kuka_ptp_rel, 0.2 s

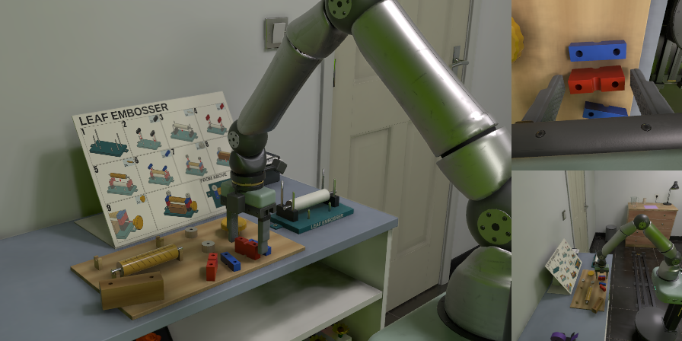R joints -7 39 -4 104 4 38 84, 555 36 39, 0 0 -100, -99 -11 0, 72. Torso joints 502. Base. Camera -312 778 576, 71 -63 -32, -66 -75 0

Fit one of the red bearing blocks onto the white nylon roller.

GRIP(31.7)
